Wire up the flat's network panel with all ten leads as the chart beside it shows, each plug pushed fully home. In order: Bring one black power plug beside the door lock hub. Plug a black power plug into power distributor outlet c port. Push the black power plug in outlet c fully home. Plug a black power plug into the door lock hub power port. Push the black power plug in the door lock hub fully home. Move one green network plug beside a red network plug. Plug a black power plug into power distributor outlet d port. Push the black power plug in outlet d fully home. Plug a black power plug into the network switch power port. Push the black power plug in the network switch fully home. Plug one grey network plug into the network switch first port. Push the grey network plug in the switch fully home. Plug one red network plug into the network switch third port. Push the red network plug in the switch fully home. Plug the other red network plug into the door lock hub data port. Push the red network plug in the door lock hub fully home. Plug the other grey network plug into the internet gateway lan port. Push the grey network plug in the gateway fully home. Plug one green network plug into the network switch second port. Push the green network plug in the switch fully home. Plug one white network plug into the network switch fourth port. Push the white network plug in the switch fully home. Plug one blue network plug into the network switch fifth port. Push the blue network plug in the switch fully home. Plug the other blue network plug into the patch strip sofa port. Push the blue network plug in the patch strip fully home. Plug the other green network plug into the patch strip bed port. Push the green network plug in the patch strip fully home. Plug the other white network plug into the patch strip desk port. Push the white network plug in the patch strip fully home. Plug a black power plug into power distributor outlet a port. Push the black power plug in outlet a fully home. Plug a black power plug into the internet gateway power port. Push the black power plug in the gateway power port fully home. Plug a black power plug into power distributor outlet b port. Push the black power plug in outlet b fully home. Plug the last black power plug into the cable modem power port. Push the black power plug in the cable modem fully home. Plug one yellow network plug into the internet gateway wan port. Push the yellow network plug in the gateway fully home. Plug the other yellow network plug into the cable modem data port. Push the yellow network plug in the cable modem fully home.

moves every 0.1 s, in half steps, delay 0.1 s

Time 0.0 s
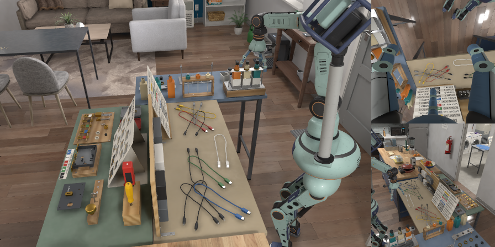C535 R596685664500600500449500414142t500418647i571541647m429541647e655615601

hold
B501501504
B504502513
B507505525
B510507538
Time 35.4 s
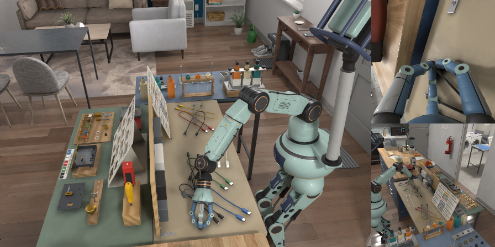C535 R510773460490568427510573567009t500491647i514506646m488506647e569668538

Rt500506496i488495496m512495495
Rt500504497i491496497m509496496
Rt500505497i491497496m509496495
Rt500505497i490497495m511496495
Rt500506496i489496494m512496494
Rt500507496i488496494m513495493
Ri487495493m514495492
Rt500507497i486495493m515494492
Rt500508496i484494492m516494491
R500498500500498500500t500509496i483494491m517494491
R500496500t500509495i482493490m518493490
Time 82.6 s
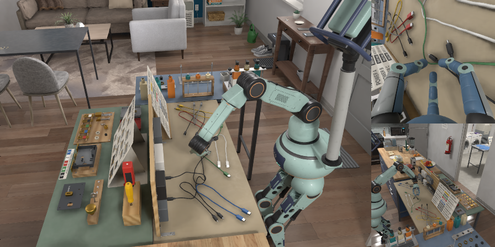C535 R515764575506568573494573432027t500478646i519510647m482511647e567659552

R503502527
R504508537500498500500
R504516537
R503520529
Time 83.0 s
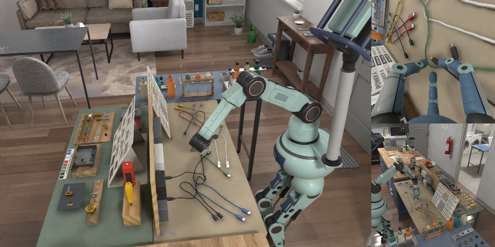C535 R515764580506568573494573432025t500479646i518510647m482511646e567658555

R503522519
R500520510
R501516504
R502514500
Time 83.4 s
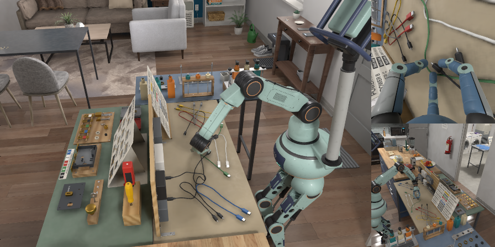C535 R516769585506568573494573432026t500479646i518510647m482511646e565660556

R504512499
R508512499
R512512500i503505501
R514512502i505507502m501500501
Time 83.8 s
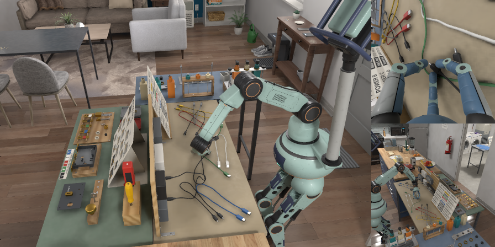C535 R516771585506568573495573432022t500479646i514505645m482510646e565661556

R512510502i505507502
R508508501i503504501m502504501
Rt500505500i498501501m506502500
Ri498500501m506502500
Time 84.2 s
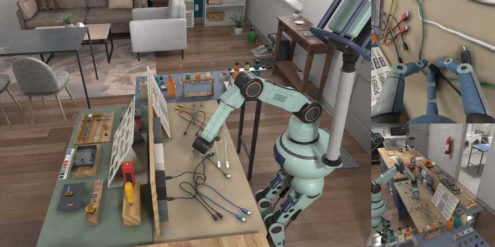C535 R518772585505568573494573432023t500480646i516508645m481506646e565660556

Rt500505500i498500501m506502500
Rt500505500i497500501m505502501
Rt500505500i497500501m505502501
Rt500505500i496500501m505502501
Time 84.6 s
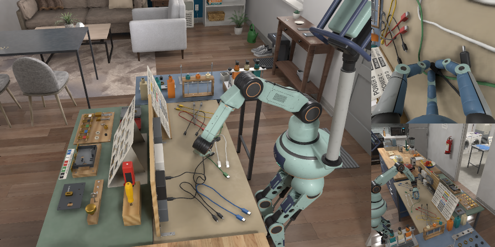C535 R519772585505568573494573432014t500485647i513506646m485504646e565660556

Rt500505500i501502500m501504500
Rt500505500i501503500
Rt500502499i495499498m506501498
Rt500505497i490497497m511498497
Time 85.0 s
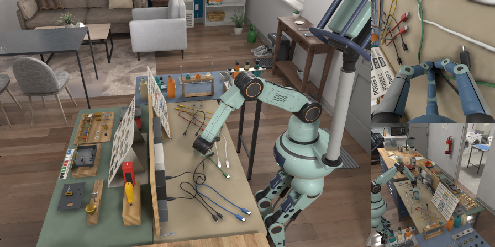C535 R519772585505568573494573432009t500491647i513506646m486504646e565660556

hold
Rt500505497i491496496m511498496
Rt500506497i489496495m512498495
Rt500507496i488495494m513497494
Rt500508496i487495493m514497493
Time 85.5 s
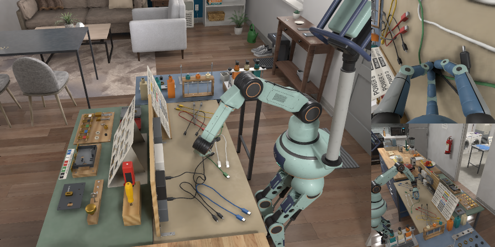C535 R519772585505568573494573432007t500492646i511504647m487503647e565660556

Ri486494493m515496493
Rt500509496i485494492m516496492
Rt500509495i484493491m517495491
Rt500510494i483493490m518494490
Rt500511494i482492490m519494490
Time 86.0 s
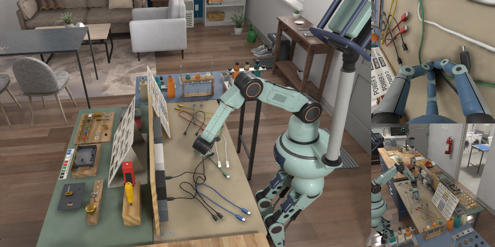C535 R519772585505568573494573432006t500493645i511504646m487502646e565661556

R502500502t500511494i481492489m520493489
R500496502
R500492502
R500486500
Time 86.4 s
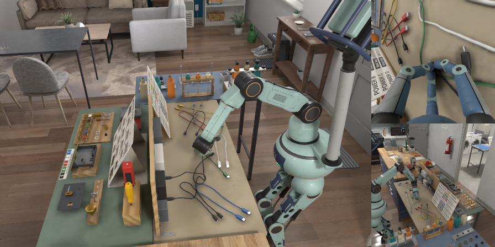C535 R519772585506568573495573432004t500495645i511504646m487502646e565660556

R502476500
R502470500
R500468500
R498466500
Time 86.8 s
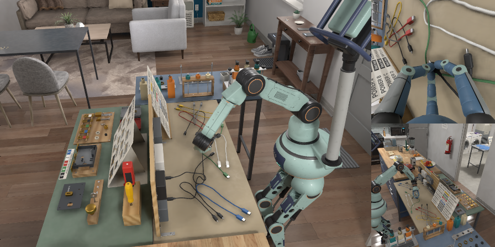C535 R519766585506568573494573432004t500495644i511505647m487502646e567657557

R500470500
R500480500
R500490500
hold
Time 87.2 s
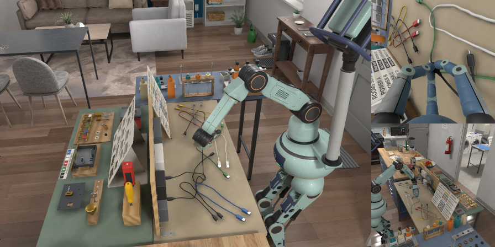C535 R519761585506568573495573432004t500495644i511505647m487502646e570653558

hold
hold
R498484498
R497466491500498500500
R496450475500490500500
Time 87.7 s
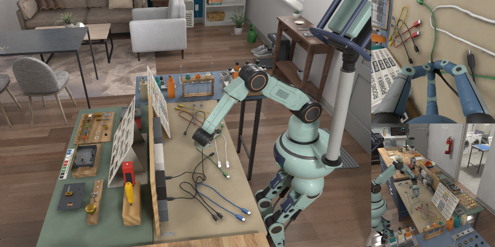C535 R518759585506568573495573432004t500495644i511505647m487502646e570652558

R492440452502478498500
R485446420502462498500
R481462397502450500500
R479474387502442500500
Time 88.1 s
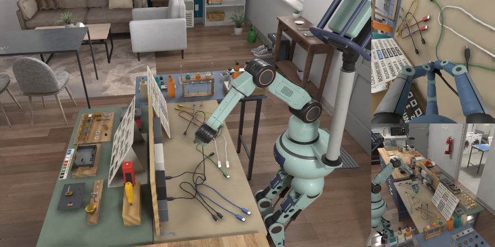C535 R516748574494568573507574433004t500495644i511505647m487502646e577645554

R480486391504438501500
R479492397502438500500
R480496401502440500500
R480500405502440502500
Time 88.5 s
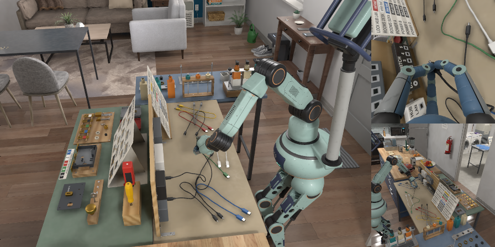C535 R510744547458566562538575446004t500495644i510505647m487502646e586641544

R480502405502438502500
R480504405500438502500
R480508403500436502500
R476512403500438502500
